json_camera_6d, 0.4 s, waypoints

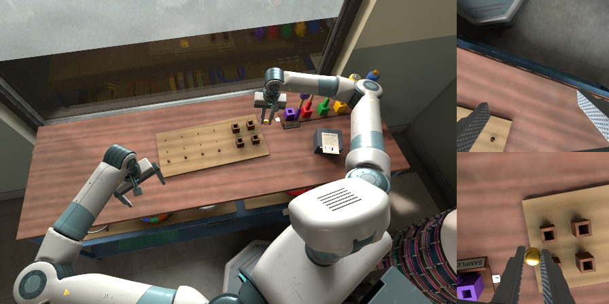R 172 -141 1217, 1 49 87, -100 -7 5, 22. L -303 149 981, 1 49 87, -78 55 -30, 128. Base. Camera 1176, -1 -49 -87
{"right": {"position": [0.172, -0.141, 1.217], "rotation": [-0.089, 0.868, -0.488, -0.996, -0.075, 0.049], "gripper": 0.022}, "left": {"position": [-0.303, 0.149, 0.981], "rotation": [0.624, 0.676, -0.392, -0.781, 0.548, -0.300], "gripper": 0.128}, "base": [0.000, 0.000, 0.000]}

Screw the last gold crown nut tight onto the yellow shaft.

{"right": {"position": [0.330, -0.203, 1.190], "rotation": [-0.090, 0.867, -0.491, -0.996, -0.072, 0.054], "gripper": 0.000}, "left": {"position": [-0.303, 0.148, 0.981], "rotation": [0.625, 0.676, -0.392, -0.781, 0.547, -0.302], "gripper": 0.128}, "base": [0.000, 0.000, 0.000]}
